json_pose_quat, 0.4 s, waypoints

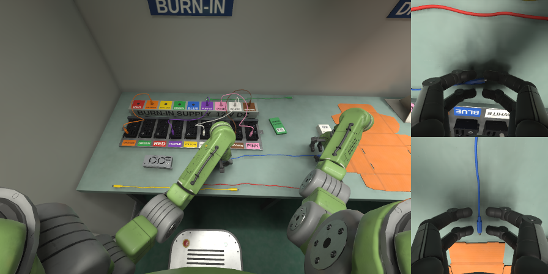R 498 -526 16, 0 0 -100, 100 1 0, 21, tips 18 -19 131, 18 18 130, -18 18 130, -18 -18 131. L 449 -49 12, 9 0 -100, -7 100 -1, 9, tips 19 13 130, 18 -12 130, -18 -12 131, -18 12 131. Base. Camera 105 0 716, 57 1 -82, 2 -100 0
{"right": {"position": [0.498, -0.526, 0.016], "rotation": [0.001, 0.704, 0.710, 0.000], "gripper": 0.021, "thumb": [0.018, -0.019, 0.131], "index": [0.018, 0.018, 0.130], "middle": [-0.018, 0.018, 0.130], "ring": [-0.018, -0.018, 0.131]}, "left": {"position": [0.449, -0.049, 0.012], "rotation": [0.044, -0.033, 0.998, -0.002], "gripper": 0.009, "thumb": [0.019, 0.013, 0.130], "index": [0.018, -0.012, 0.130], "middle": [-0.018, -0.012, 0.131], "ring": [-0.018, 0.012, 0.131]}, "base": [0.000, 0.000, 0.000]}

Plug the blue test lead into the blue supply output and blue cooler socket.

{"right": {"position": [0.498, -0.526, 0.015], "ring": [-0.018, -0.019, 0.131]}, "left": {"position": [0.447, -0.062, 0.021], "rotation": [0.025, -0.366, 0.930, -0.001], "gripper": 0.020, "thumb": [0.019, 0.019, 0.130], "index": [0.018, -0.018, 0.130], "middle": [-0.018, -0.018, 0.131], "ring": [-0.018, 0.018, 0.131]}}
